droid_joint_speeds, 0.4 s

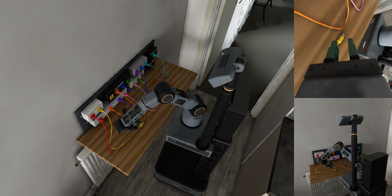R joints -42 42 91 -23 89 93, 396 207 965, -20 -71 -67, -58 -46 67, 29. Torso joints 528. Base. Camera 32 859 2099, 26 -59 -76, -91 -40 0

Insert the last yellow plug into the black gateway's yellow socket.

[0.04, -0.34, 0.38, 0.04, -0.54, 0.47, 0.70, 0.000, 0.000, 0.000, 0.000]
